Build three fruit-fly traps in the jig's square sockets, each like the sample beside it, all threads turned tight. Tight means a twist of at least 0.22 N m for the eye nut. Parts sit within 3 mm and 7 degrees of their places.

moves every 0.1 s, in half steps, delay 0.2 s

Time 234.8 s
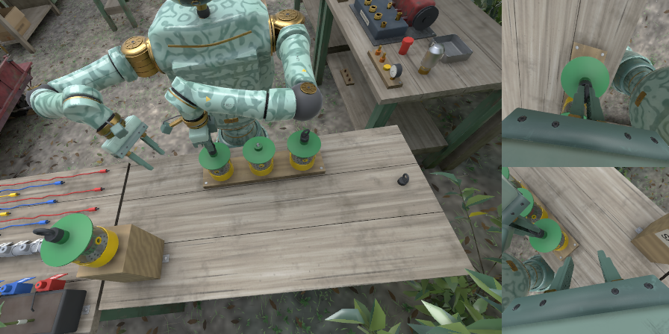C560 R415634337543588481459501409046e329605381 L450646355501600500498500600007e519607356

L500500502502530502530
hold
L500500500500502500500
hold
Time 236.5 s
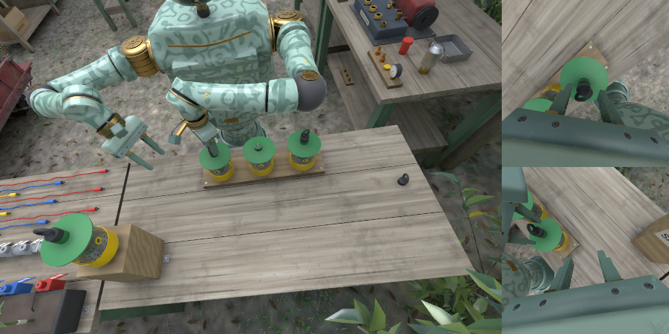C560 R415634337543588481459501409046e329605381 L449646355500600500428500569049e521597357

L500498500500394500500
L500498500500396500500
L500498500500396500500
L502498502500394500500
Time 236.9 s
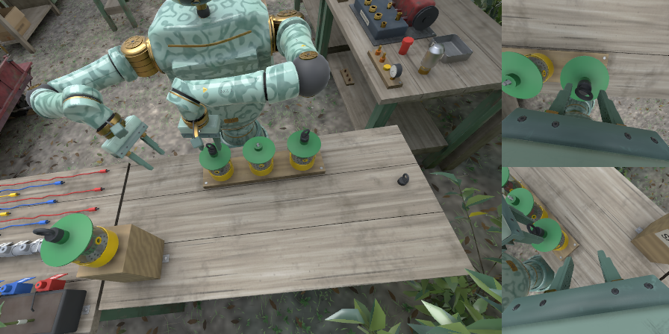C560 R415634337543588481459501409046e329605381 L449646355500600500401500489049e521585359

L502498500500394500500
L500498500500402500460
L500498500500436500460
L500498502500470500460
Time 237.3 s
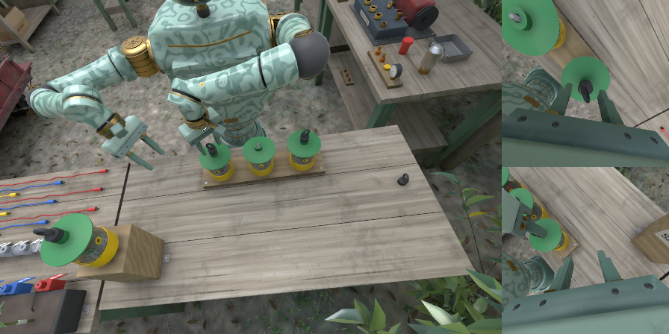C560 R415634337543588481459501409046e329605381 L449646355500600500430500429049e520577362

hold
hold
hold
L500500500500502500497
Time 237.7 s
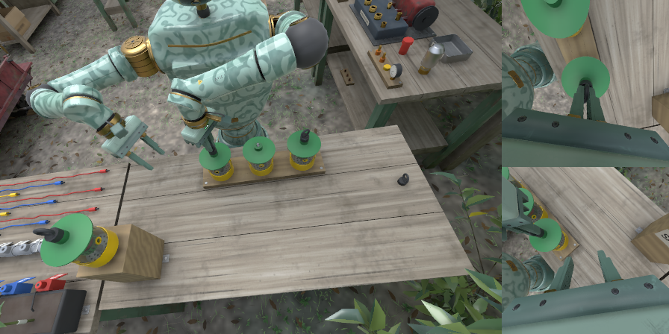C560 R415634337543588481459501409046e329605381 L449646355500600500455500411007e518573363

hold
L500500502500500500500
hold
hold
L500500500500538500500
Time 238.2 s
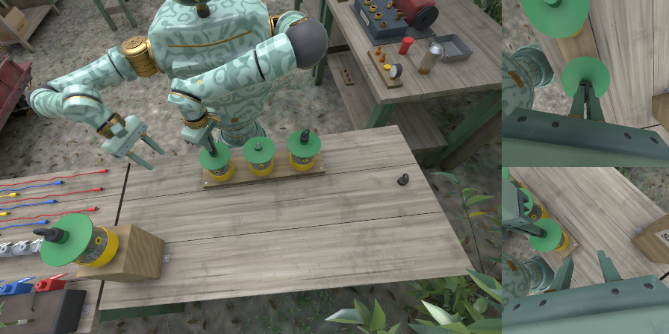C560 R415634337543588481459501409046e329605381 L449646355500600500455500411007e518573363

L500500502500576500500
L500500502500594500500
L500500502500592500500
L500500500500582500500
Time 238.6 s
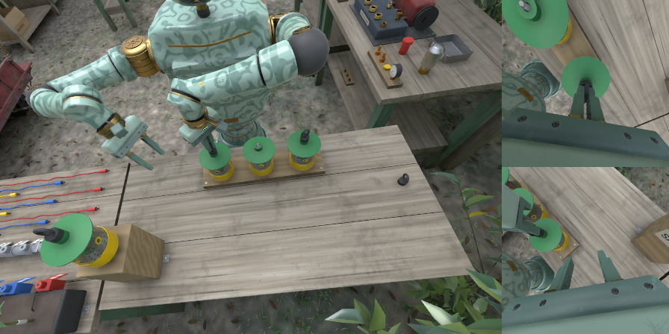C560 R415634337543588481459501409046e329605381 L449646355500600500427500431007e519577362

L500500500500566502500
L500500500500542502505
hold
L500500500500508500505
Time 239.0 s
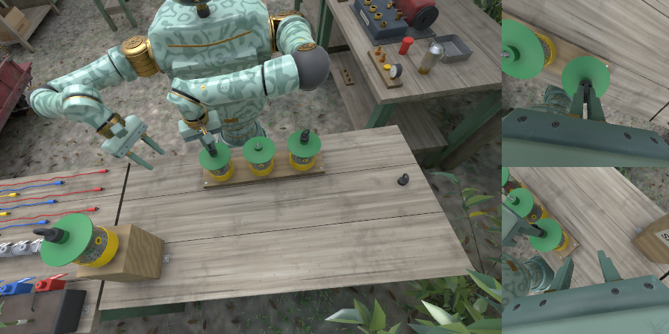C560 R415633337543588481459501409046e329605381 L449646355500600500403500476009e521584359

hold
hold
hold
L500500502500504500538
hold
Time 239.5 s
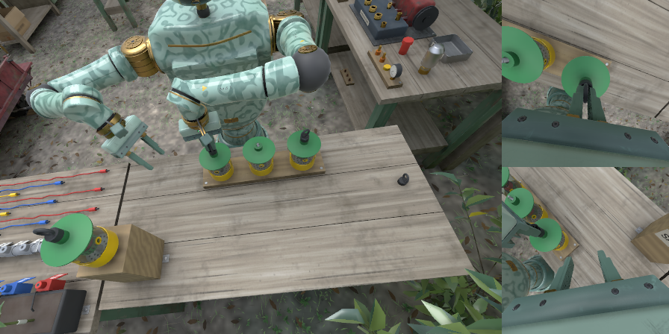C560 R415634337543588481459501409046e329605381 L449646355500600500402500480010e521585359

hold
hold
L500488500
L500468500
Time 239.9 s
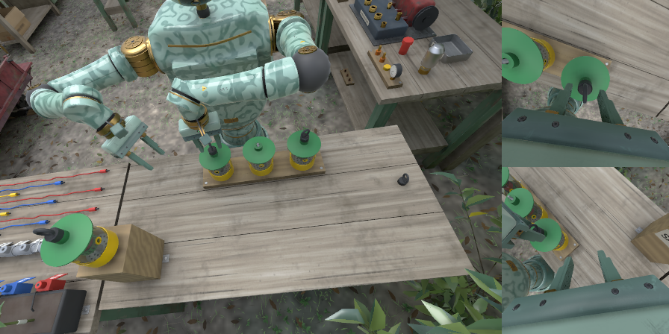C560 R415634337543588481459501409046e329605381 L449646355500600500402500481048e521586359

L512448499
L530436499500502500500
L557444495500504500500
L585470491500504500500
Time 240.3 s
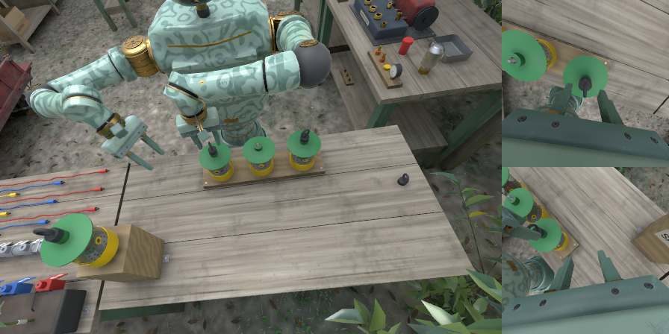C560 R415634337543588481459501409046e329605381 L450640355500600500402500481048e522582360

L601498489500504500480
L607518489
L605526489500504498500
L605528489500504498500
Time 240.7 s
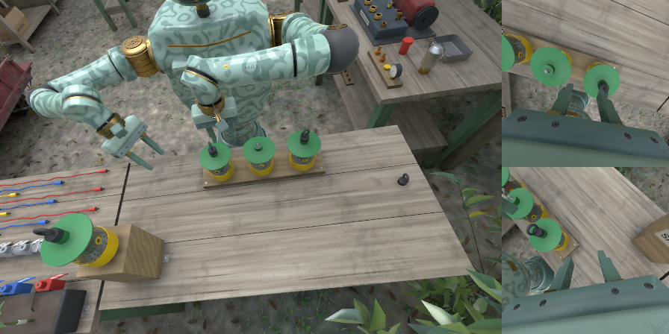C560 R415634337543588481459501409046e329605381 L466633353499600500401499484030e538579364

L605530489
L605532489500504500500
L605530489
L605530489500504498500
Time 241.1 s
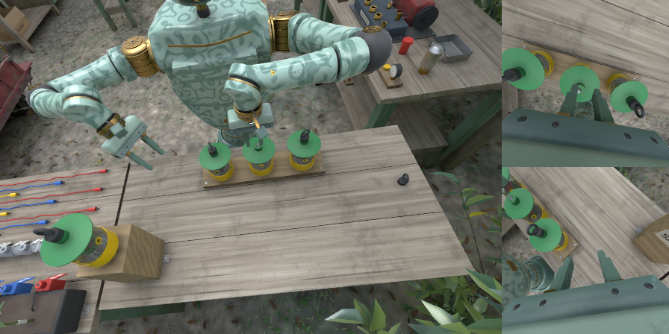C560 R415634337543588481459501409046e329605381 L488639351499600500401499486028e558587371

L603530489500504498500
L603528489500504498500
L603528489
L605528489500504498500
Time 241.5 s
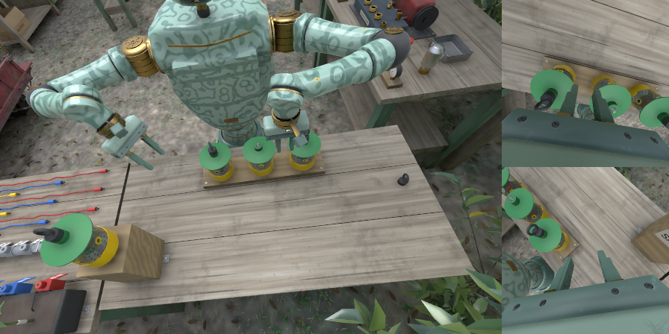C560 R415634337543588481459501409046e329605381 L510645348499600500401499490028e574596383

L603528489
L603528489500504500500
L603528489
L603528489500504498500
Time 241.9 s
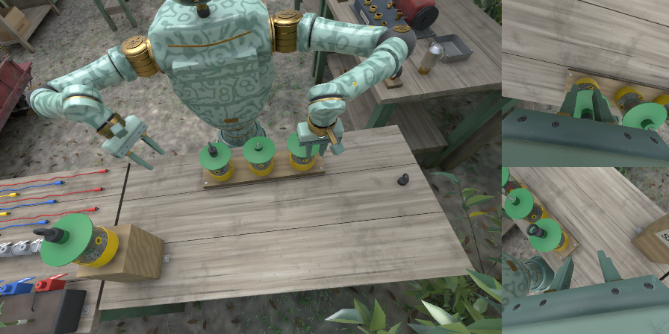C560 R415634337543588481459501409046e329605381 L532651346499600500400499492028e584602396

L603528489498504498500
L603528489
L603528489498504500500
L602528487
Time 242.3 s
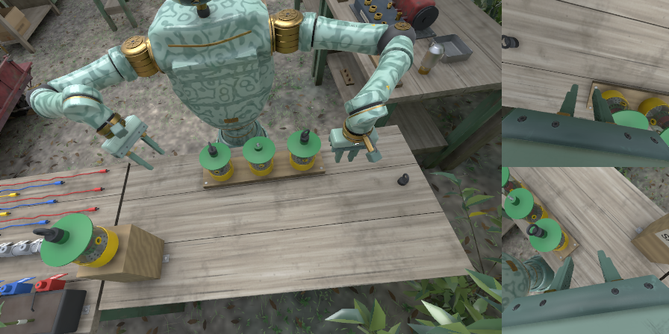C560 R415634337543588481459501409046e329605381 L554658343499600500400499495028e589607407

L604528487500504498500
L601528489500504498500e502502504
L601528489
L604526487498504500500
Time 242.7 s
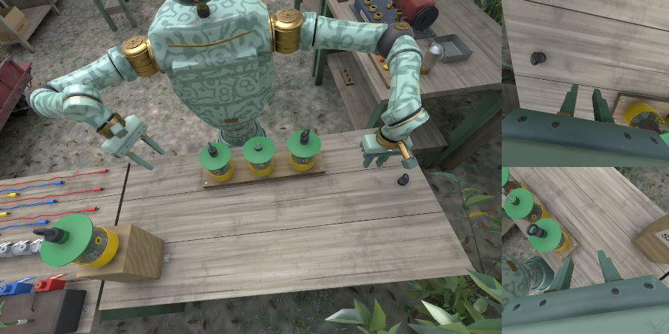C560 R415634337543588481459501409046e329605381 L577664340499600500400499498028e590609411

L591524488
L571520490
L547514492498502498500
L529508495
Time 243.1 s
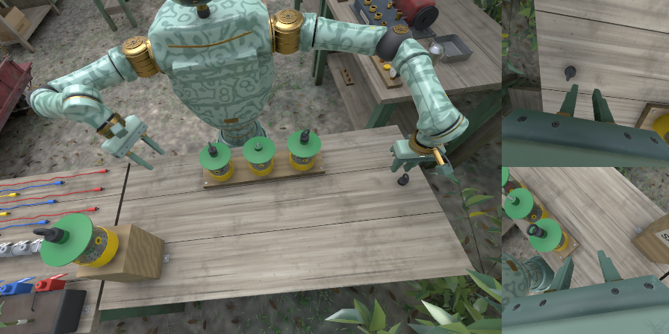C560 R415633337543588481459501409046e329605380 L598670338498600500400498500028e590611410

L514504495
hold
L500502500
hold
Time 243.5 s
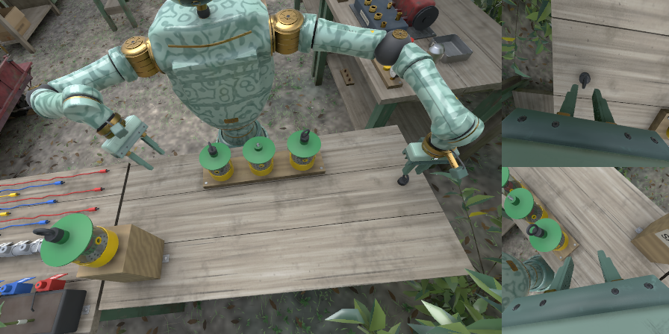C560 R415634337543588481459501409046e329605380 L606672337499600499400499501028e589612407

hold
hold
L498518500
L498538500
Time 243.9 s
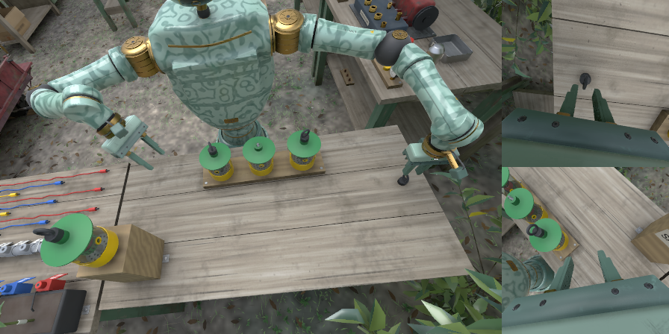C560 R415634337543588481459501409046e329605380 L606673337499600499400499501028e589612407

L500546500
L502544500
L500532500
L498520500
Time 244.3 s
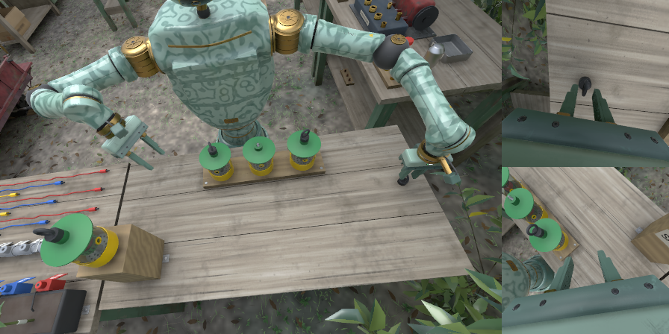C560 R415634337543588481459501409046e329605380 L606680336499600499400499501028e588614406

L500510502
L500504502
hold
L500500500500500500479
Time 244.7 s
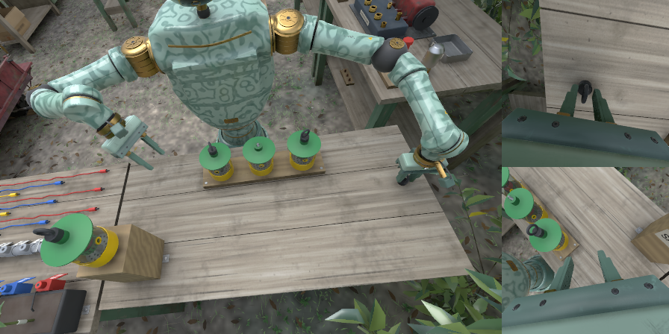C560 R415634337543588481459501409046e329605380 L606684336499600499400499501028e588616406

hold
hold
hold
L500494502
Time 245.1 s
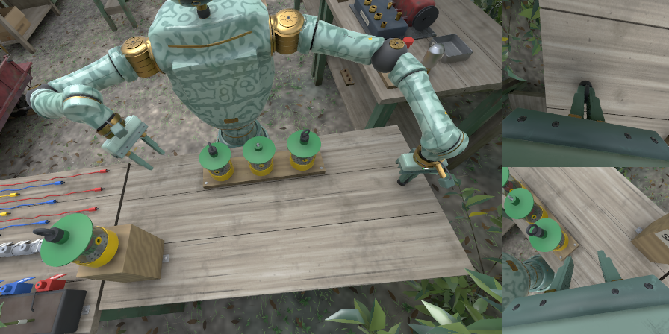C560 R415634337543588481459501409046e329605380 L606685336499600499400499501007e587617405

L500476502500496500497
L498456500500492500505
L490434501500484500500
L476420502500478500500
L457414506500470500500e509464517
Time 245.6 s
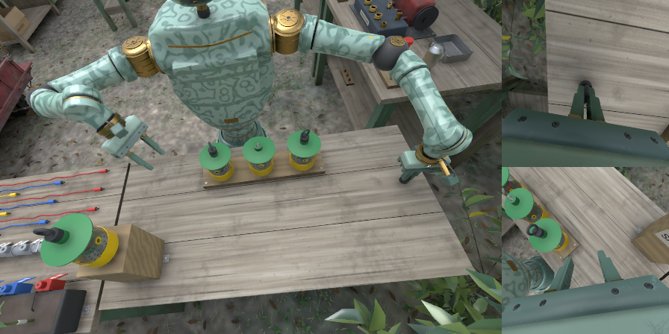C560 R415634337543588481459501409046e329605380 L606680336499600499400499498007e588615406

L435418508500466500500
L417428513502466502500
L404446514502466502500
L396460513502466502500
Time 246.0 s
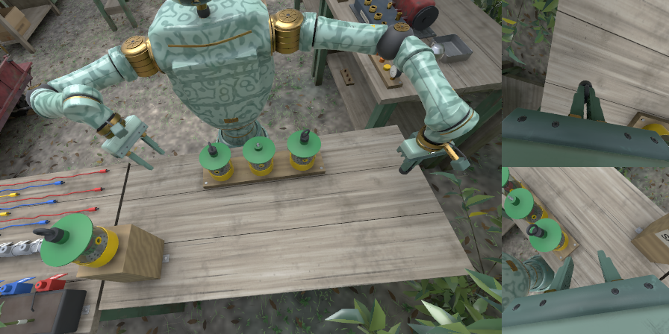C560 R415633337543588481459501409046e329605381 L597663338500600498402500478007e590608410

L390470514502464502500
L388478514502466502500
L386482514502466502500
L386484514502466502500
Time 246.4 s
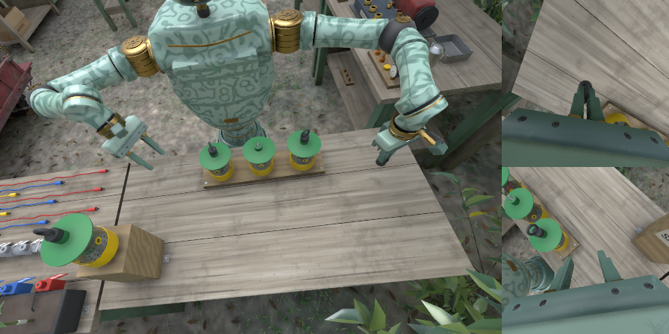C560 R415634337543588481459501409046e329605381 L576654341500600499411499454007e590605412

L386484514500464500500e485478463
L388484514500464500500
L388482514502466502500
L386484514502466502500
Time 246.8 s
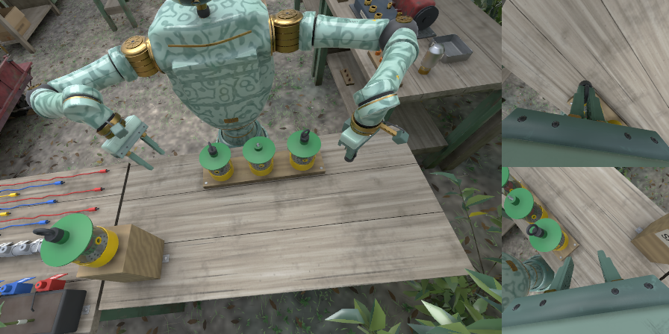C560 R415634337543588481459501409046e329605380 L553650343500600499425499433007e588602406

L384484514500466502500
L388484514500466502500
L388482514502466502500
L388482514502466502500
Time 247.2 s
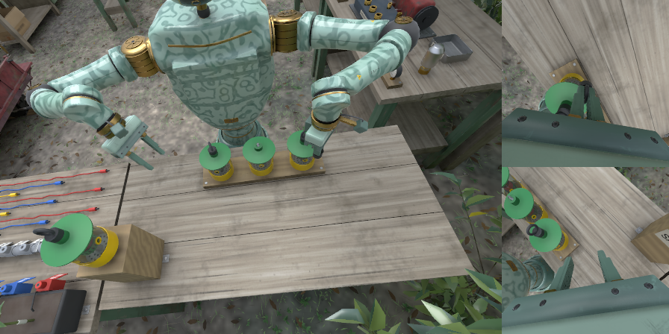C560 R415634337543588481459501409046e329605380 L526646347500600499447499415007e580595392

L388482514500464502500
L388482514500464502500
L392484515500466500500e418450447
L411488512500472500500
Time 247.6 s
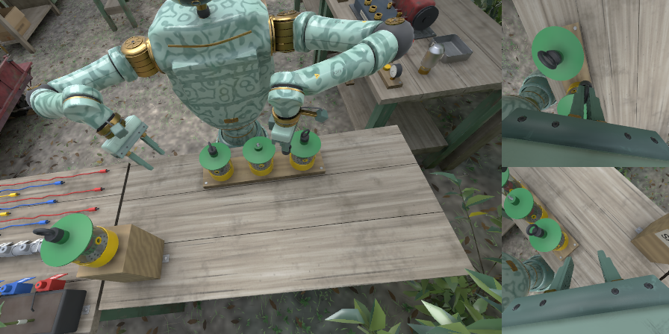C560 R415634337543588481459501409046e329605380 L503643350500600500471500404007e566586378

L433490508500480502500
L459492504500488504500
L478496504500492502500
L490500501
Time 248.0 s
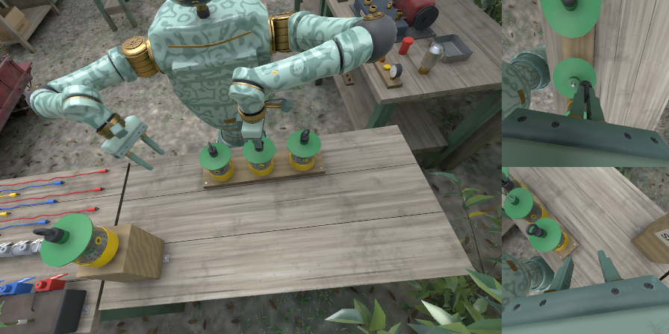C560 R415634337543588481459501409046e329605380 L486640352500600500489500401007e554580372

L496502500
hold
hold
L500500502
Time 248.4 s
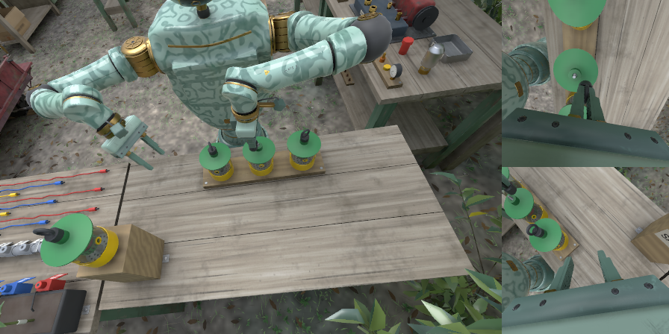C560 R415634337543588481459501409046e329605380 L484640352500600500491500400007e553579371

hold
L502500504
L512504525
L522506544
L519508536
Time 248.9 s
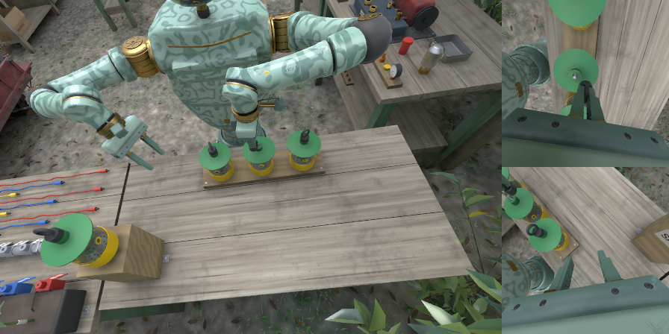C560 R415634337543588481459501409046e329605380 L484641352500600500491500400007e553579371

L507508515
L500510502
L500510500
L500510502
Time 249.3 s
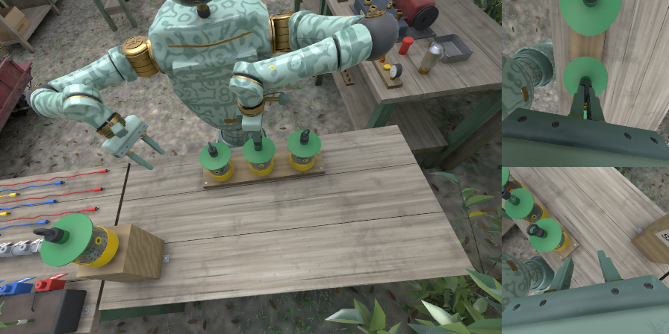C560 R415634337543588481459501409046e329605380 L487643358500600500491500400007e557580373

L500510502
hold
L500502500
hold
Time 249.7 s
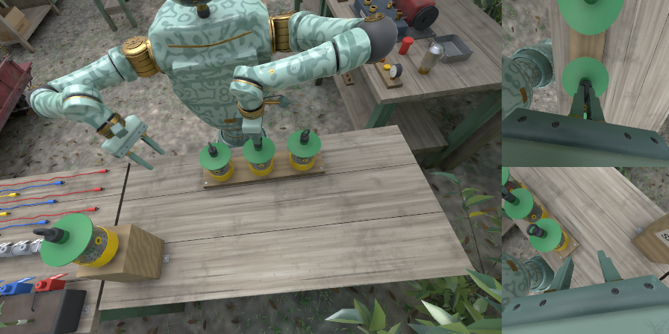C560 R415634337543588481459501409046e329605380 L487645358500600500491500400007e557581373

hold
L500500500500546500500
L500500500500590500500
L500500502500610502500
L500500502500610502500
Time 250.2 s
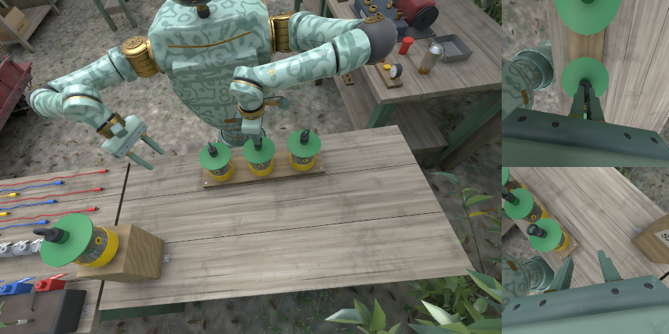C560 R415634337543588481459501409046e329605380 L487645358500600500479500402007e557583372

L500500502500610500500
L500500502500612500500
L500500502502612500500
L500500502502610500500
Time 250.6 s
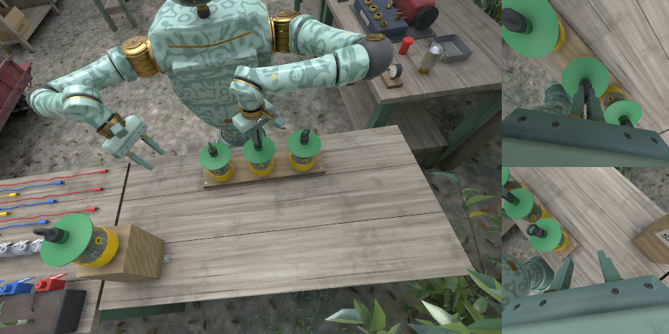C560 R415634337543588481459501409046e329605380 L487645358500600500415500447007e558591370

L498500502500610500500
L500500504500610502500e495550493
L500500504502610502500
L500500502502610500500
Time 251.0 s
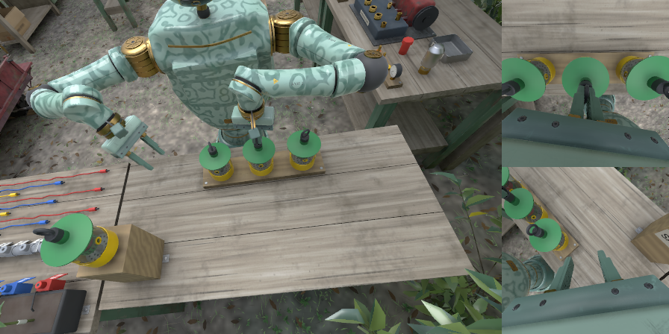C560 R415634337543588481459501409046e329605380 L487645358500600500403500526007e558600368

L498500502502610500500
L498500502502610500500
L500500502500610502500e496516500
L500500504500610502500
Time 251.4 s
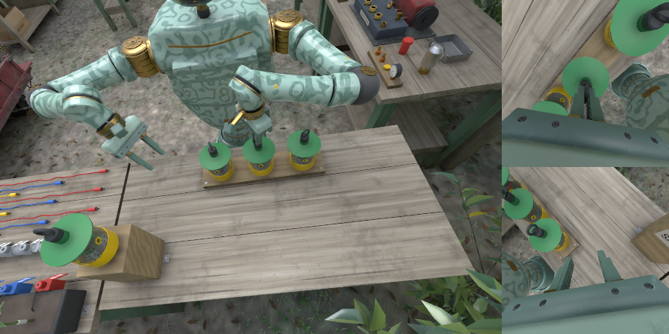C560 R415634337543588481459501409046e329605380 L487645358500600500452500588007e556609367

L500500504500610502500
L498500502502610500500
L498500502502612500500
L500500502502604502540e482546500
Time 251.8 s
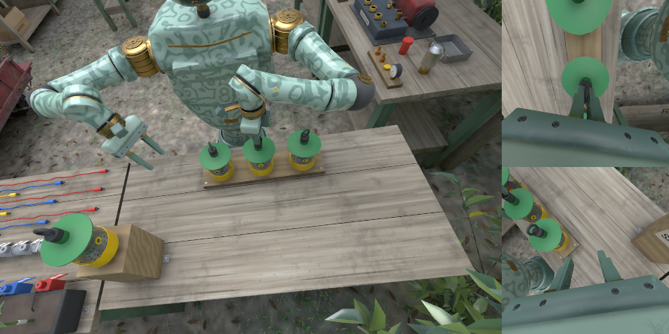C560 R415634337543588481459501409046e329605380 L487645358500600499531501595007e555614367

L500500504502570502540
L500500502502532500536
L500500502500508500500
hold
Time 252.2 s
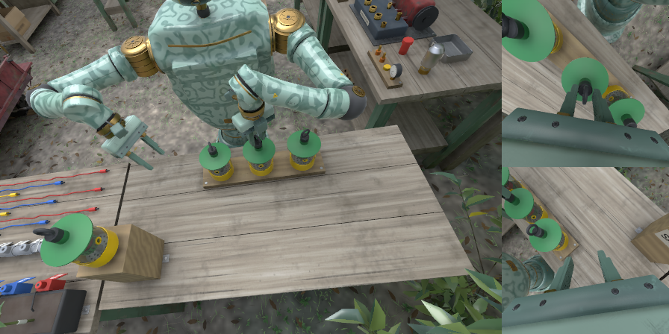C560 R415633337543588481459501409046e329605381 L487645358500600500585500553043e552622367

hold
hold
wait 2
L500498500500454498500
L500498500500408498500
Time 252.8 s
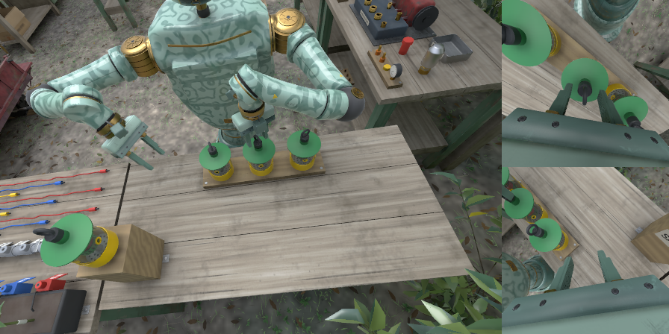C560 R415634337543588481459501409046e329605381 L487645358500600500587500550048e551623367

L500498500500388500500
L500500500500388500500
L500500500500388500500
L500498500500388500500
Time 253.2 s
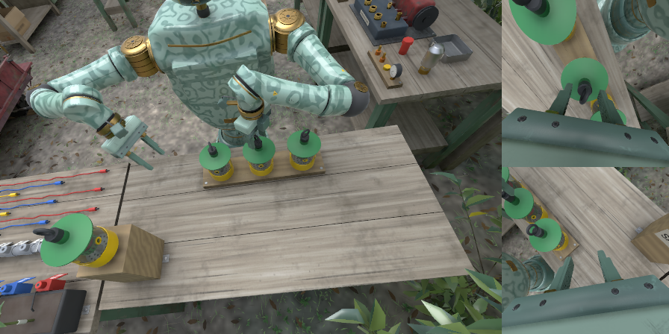C560 R415634337543588481459501409046e329605381 L487645358500600500549500587048e553617367

L500498502500388500500
L502498502500388500500
L502498500500388500500
L500498500500388500500
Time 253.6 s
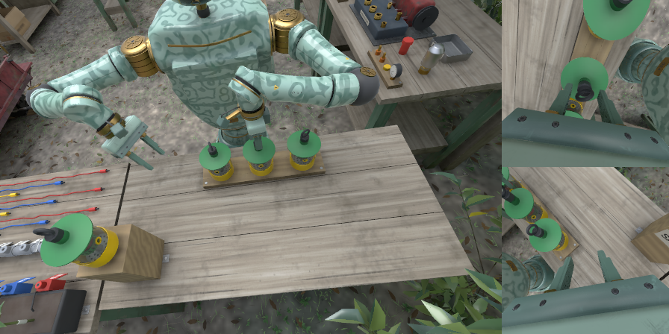C560 R415634337543588481459501409046e329605381 L487645358500600500468500595048e556608367

L500500500500388498500
L500498502500386498500e503460506
L500498502498386500500
L500498500500388500500
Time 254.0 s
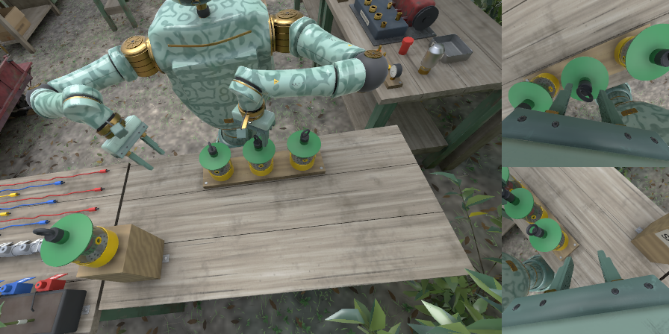C560 R415634337543588481459501409046e329605381 L487645358500600500409500541048e558598369

L502498500500388500500
L500498500500386500500
L500500502500388500500e495466508
L500500502500388500500
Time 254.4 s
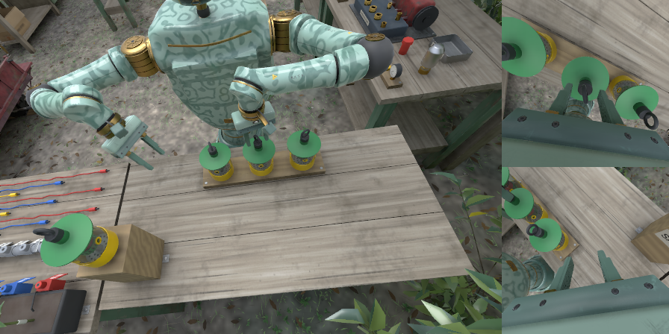C560 R415634337543588481459501409046e329605381 L487645358500600500409500459048e558589371

L502498500500388500500
L500498500500388500500
L500498502500388500500
L500498502500386500500
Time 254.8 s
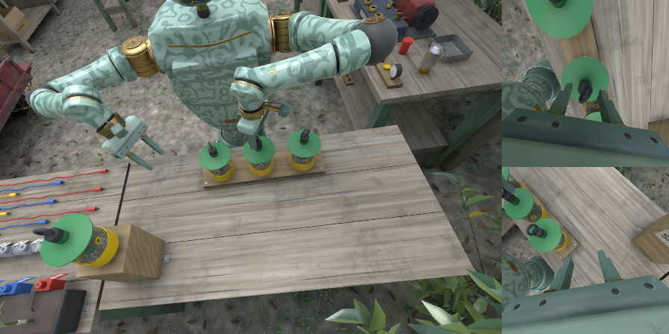C560 R415634337543588481459501409046e329605380 L487645358500600500468500405048e557581373

L502498500502388500500
L500498500502386500500
L500498500500388500500
L500498500498388500500
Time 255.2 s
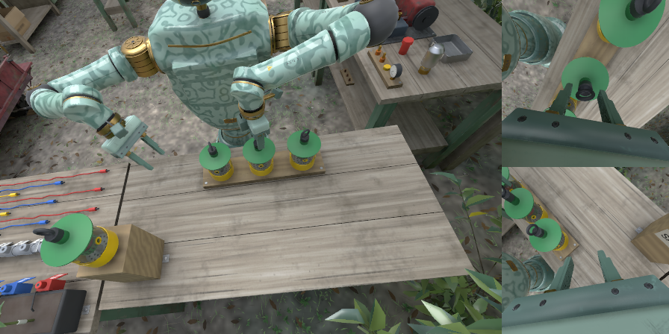C560 R415634337543588481459501409046e329605380 L487645358500600500549500413048e554572376

L500500502500388500500
L502500502500388500500
L502498500500388500500e479468514
L500498500500394500460e491486507
